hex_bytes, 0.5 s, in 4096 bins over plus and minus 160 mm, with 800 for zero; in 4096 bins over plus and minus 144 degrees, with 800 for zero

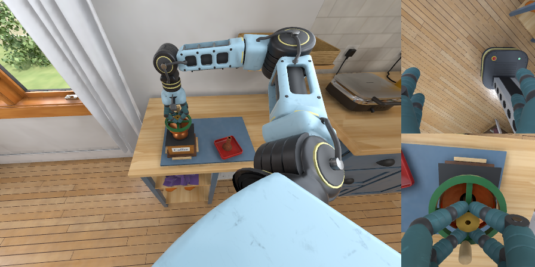R -93 387 415, 0 100 0, -99 0 -14, 0, tips 20 -7 130, 19 8 130, -19 8 130, -19 -9 130. L -457 332 -153, 0 100 0, 70 0 72, 112, tips 19 66 131, 19 -66 131, -19 -66 131, -19 66 131. Base. Head -46 50. Camera 1377, 0 76 65, 100 0 0

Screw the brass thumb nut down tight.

8078047DE800800717D457F775481180087B80880087180780077A807800800800800800800000800800800800800800800800800800800800800800800800800
